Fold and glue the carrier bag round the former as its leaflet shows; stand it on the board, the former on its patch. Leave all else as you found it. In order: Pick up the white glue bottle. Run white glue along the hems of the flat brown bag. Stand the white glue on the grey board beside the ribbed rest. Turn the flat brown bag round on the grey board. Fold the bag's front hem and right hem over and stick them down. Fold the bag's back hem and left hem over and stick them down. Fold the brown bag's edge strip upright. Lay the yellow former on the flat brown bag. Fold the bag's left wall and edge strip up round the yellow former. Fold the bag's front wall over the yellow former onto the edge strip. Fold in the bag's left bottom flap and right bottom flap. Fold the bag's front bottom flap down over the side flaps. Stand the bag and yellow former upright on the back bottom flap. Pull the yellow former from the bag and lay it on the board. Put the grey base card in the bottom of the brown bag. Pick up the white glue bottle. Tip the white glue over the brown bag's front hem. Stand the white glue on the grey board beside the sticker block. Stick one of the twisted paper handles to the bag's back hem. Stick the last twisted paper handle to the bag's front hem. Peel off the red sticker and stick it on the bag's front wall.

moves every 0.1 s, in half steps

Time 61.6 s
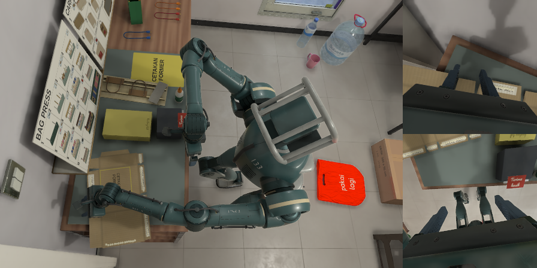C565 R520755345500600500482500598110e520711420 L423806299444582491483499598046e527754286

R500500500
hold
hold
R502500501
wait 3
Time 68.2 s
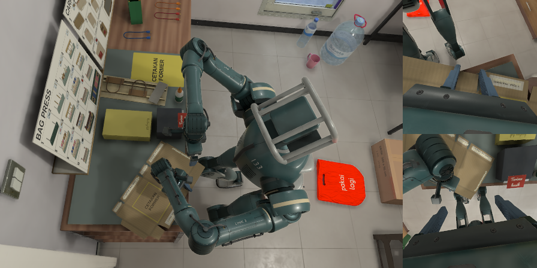C565 R520755345500600500482500598110e520711420 L524810314551581471450500413043e531741268

hold
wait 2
L500502500500500500500
L500502500500500500503
hold
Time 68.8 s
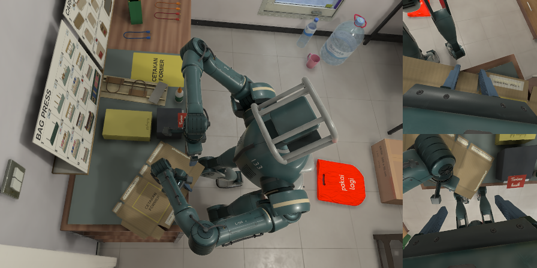C565 R520755345500600500482500598110e520711420 L524810314551581472451500413046e531741268

hold
hold
L501502498
L509502494
L518500488
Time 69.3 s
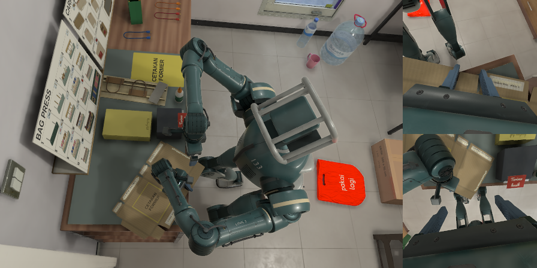C565 R520755345500600499482501598110e520711420 L525810313550582472451500413046e532741267

L522496486
L519490487
L517478490
L513470492
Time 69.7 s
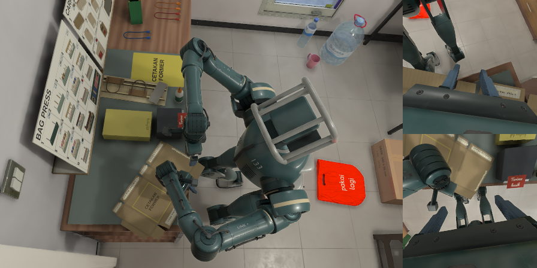C565 R520755345500600500482501598110e520711420 L529807311551581472451500413046e533739263

L508476496
hold
hold
hold
R507494529498498506500 L508476486506500499500
